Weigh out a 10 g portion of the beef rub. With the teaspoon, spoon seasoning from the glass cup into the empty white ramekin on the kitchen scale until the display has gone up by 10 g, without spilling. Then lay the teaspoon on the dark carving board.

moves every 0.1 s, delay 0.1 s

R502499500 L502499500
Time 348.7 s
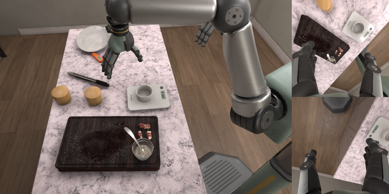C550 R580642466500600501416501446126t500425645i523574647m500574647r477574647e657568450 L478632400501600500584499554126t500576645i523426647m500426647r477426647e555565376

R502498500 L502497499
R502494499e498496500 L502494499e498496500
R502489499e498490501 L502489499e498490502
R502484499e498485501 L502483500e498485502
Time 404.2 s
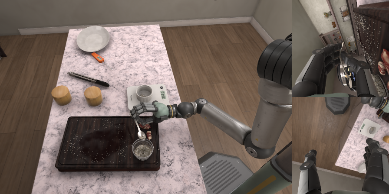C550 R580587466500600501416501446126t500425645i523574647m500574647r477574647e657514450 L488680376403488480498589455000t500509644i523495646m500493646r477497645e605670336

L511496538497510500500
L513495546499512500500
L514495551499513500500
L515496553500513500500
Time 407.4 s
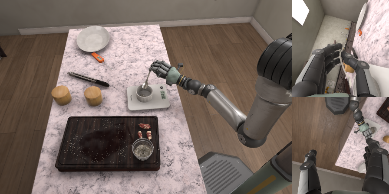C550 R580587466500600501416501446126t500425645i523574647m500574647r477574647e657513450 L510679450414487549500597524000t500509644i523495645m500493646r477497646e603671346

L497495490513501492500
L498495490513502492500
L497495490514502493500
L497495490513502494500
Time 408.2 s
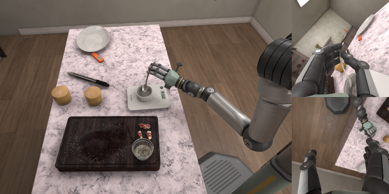C550 R580587466500600501416501446126t500425645i523574647m500574647r477574647e657514450 L508676444414488549516586549000t500509644i523495645m500493646r477497646e606671343

hold
hold
L498492497494499498500t500487494i500509495m500512494r500506497
L494488494488499497500t500489495i500507496m500511495r500504497
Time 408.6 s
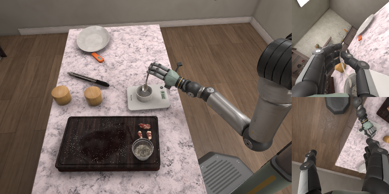C550 R580587466500600501416501446126t500425645i523574647m500574647r477574647e657514450 L507676444413489549516586548000t500509644i523495645m500493646r477497646e606671343

L490491489486499496500t500491496i500506497m500510496r500504498
L485496482485497494500t500492497i500505498m500509496r500503499
L478499473486493493500
L472501466488489493500t500493497i500504498m500508496r500503499e494501504
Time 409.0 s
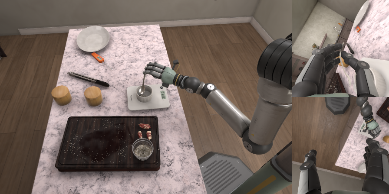C550 R580587466500600501416501446126t500425645i523574647m500574647r477574647e657513450 L500673436411508544522594528000t500510645i523495645m500493646r477496646e604671340

L470502463490487493500m500508497
L469503461491486492500
L469504460492485492500r500502499
L468502459493485492500
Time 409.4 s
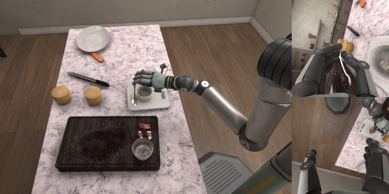C550 R580587466500600501416501446126t500425645i523574647m500574647r477574647e657513450 L487675421406522526527594520000t500510645i523495645m500493647r477496646e602671343

L469503459494485492500t500493498i500503499
L469504458494485492500
L469504459495486491500
L469504459496486491500
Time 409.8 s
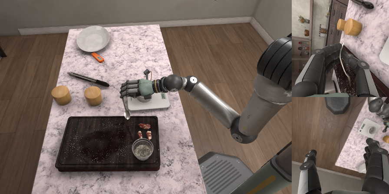C550 R580587466500600501416501446126t500425645i523574647m500574647r477574647e657513450 L471678401407536500536592518000t500510645i523495646m500492647r477496646e594672354

L469504458496486490500
L470505458496487490500e464497517
L470506458496489489500
L471507459497490488500
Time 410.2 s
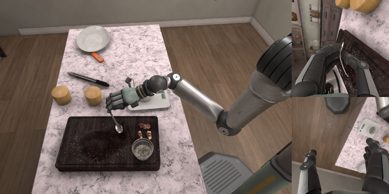C550 R580587466500600501416501446126t500425645i523574647m500574647r477574647e657513450 L457681382415549481545587520000t500510645i523495646m500492647r477496646e580671360

L476510464497495486500
L482514472496500485500
L489520481495504486500
L493525487496507487500
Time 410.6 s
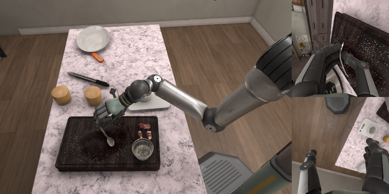C550 R580587466500600501416501446126t500425645i523574647m500574647r477574647e657513450 L449687370426563475560578518000t500510645i523495646m500492647r477496646e569669362

L496522492497506490500
L499515496498503495500
L501509499499501498500
L502505500
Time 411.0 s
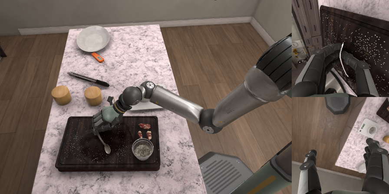C550 R580587466500600501416501446126t500425645i523574647m500574647r477574647e657513450 L447696367433571477570570510000t500510645i523495646m500492647r477496646e565668360

Lt500493497m500507497
hold
hold
hold
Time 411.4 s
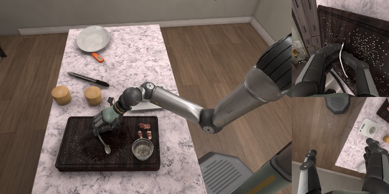C550 R580587466500600501416501446126t500425645i523574647m500574647r477574647e657513450 L447697367433571477571570510000t500510645i523495646m500492647r477495646e565668360

hold
Lt500495498i500502499m500506497r500502499
L502498500501500500500t500498499i500501500m500502499r500501500
L502497500t500501500i500499500m500499500r500499500
hold
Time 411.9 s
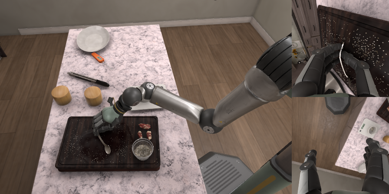C550 R580587466500600501416501446126t500425645i523574647m500574647r477574647e657513450 L447697367433571477571570510001t500510645i523494646m500492647r477495646e566668360

L502497500t500501500i500499500m500499500r500499500
L503496500t500501500i500499500r500499500
L504496501t500503500i500497500m500497500r500497500
L505496501t500501500i500499500m500499500r500498500
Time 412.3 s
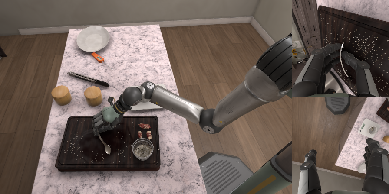C550 R580587466500600501416501446126t500425645i523574647m500574647r477574647e657513450 L447696367433571477571570511004t500512646i523493646m500490647r477494646e566668360

L507495502t500504500i500496500m500496500r500495500
L509493502t500500499i500498500m500500499r500498500
L510488502t500503499i500495500m500497499r500495500
L511482503t500506500i500492501m500494500r500492501
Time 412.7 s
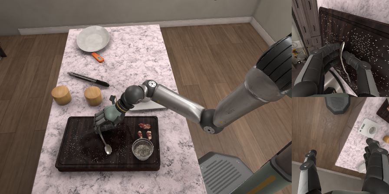C550 R580587466500600501416501446126t500425645i523574647m500574647r477574647e657513450 L450694368433571477571570511008t500514645i523490646m500488647r477490646e566668360

L511475503t500509500i500489501m500490500r500489500
L510470503t500511500i500488500m500489500r500488500e489495509
L508470502t500512500i500488500m500489500r500488500e491494520
L507475502t500512500i500488500m500488500r500488500e494494527
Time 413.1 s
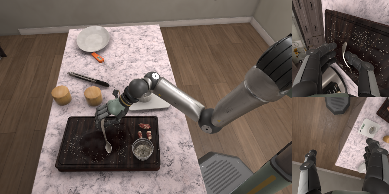C550 R580587466500600501416501447126t500425645i523574647m500574647r477574647e657513450 L454683370433571478570570510028t500523645i523478646m500478646r477478646e563667363

L505485501t500512499i500488500m500488500r500488500e497495520
Lt500512500i500488500m500488500r500488500e498498508
Lt500512500i500488500m500489500r500488500
Lt500513500i500488500m500488500r500488500
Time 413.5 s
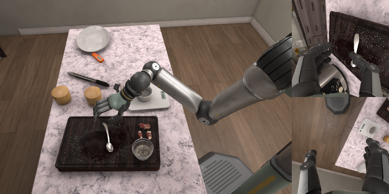C550 R580587466500600501416501447126t500425645i523574647m500574647r477574647e657514450 L455678370433571478571570511055t500537645i523464647m500464647r477464647e563666368

Lt500513500i500488500m500488500r500488500
Lt500513500i500488500m500488500r500489500
Lt500513500i500488500m500489500r500489500
Lt500513500i500488500m500489500r500489500
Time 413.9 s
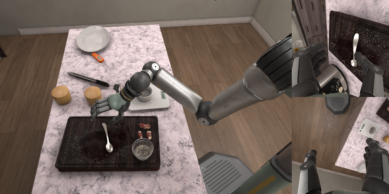C550 R580587466500600501416501446126t500425645i523574647m500574647r477574647e657513450 L455678370433571477571570511080t500549645i523451647m500451647r477451647e563666368

Lt500512500i500489500m500489500r500488500
Lt500512500i500489500m500488500r500488500
Lt500510500i500490500m500489500r500489500
Lt500513499i500490499m500490499
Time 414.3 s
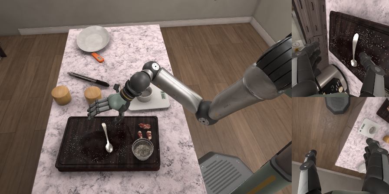C550 R580587466500600501416501447126t500425645i523574647m500574647r477574647e657513450 L455678370433571477571570511109t500564646i523437647m500437647r477437647e563666368

Lt500509499m500493499r500493499
Li500496500m500496500
Lr500497500
hold
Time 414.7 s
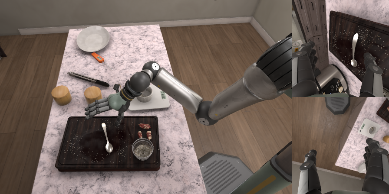C550 R580587466500600501416501446126t500425645i523574647m500574647r477574647e657513450 L455678370433571477571570511126t500575645i523426646m500426646r477427646e563666368

hold
hold
hold
hold
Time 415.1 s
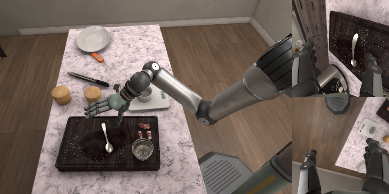C550 R580587466500600501416501446126t500425645i523574647m500574647r477574647e657513450 L455678370433571477571570511126t500576645i523426647m500426647r477426647e563666368

hold
hold
hold
hold
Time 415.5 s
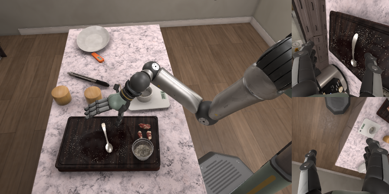C550 R580587466500600501416501446126t500425645i523574647m500574647r477574647e657513450 L455678370433571477571570511126t500576645i523426647m500426647r477426647e563666368

hold
hold
hold
hold
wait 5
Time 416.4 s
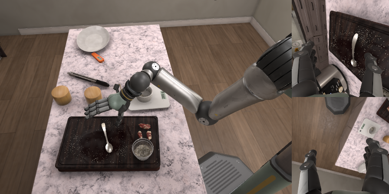C550 R580587466500600501416501446126t500425645i523574647m500574647r477574647e657513450 L455678370433571477571570511126t500576645i523426647m500426647r477426647e563666368

hold
hold
hold
hold
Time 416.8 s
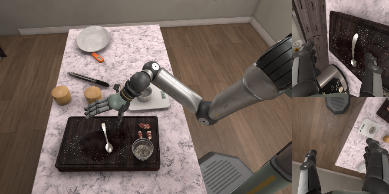C550 R580587466500600501416501446126t500425645i523574647m500574647r477574647e657513450 L455678370433571477571570511126t500576645i523426647m500426647r477426647e563666368

hold
hold
hold
hold
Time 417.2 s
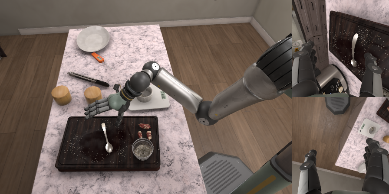C550 R580587466500600501416501446126t500425645i523574647m500574647r477574647e657513450 L455678370433571477571570511126t500576645i523426647m500426647r477426647e563666368

done
